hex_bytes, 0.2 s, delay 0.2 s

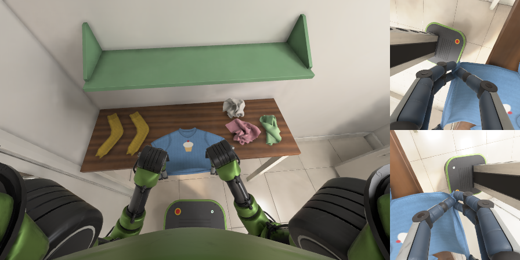R 92 677 197, 2 97 -24, -6 -24 -97, 0, tips 0 -8 145, 12 6 147, -12 3 147. L -145 676 178, 2 97 -24, -22 24 95, 0, tips 0 8 145, 12 -6 147, -12 -5 147. Base. Camera 1557, 0 85 52, 100 0 0

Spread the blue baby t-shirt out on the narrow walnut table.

80E833725800800800FFF8008008008008008008008008008087C1727800800800FFF800800800800800800800800800800800800
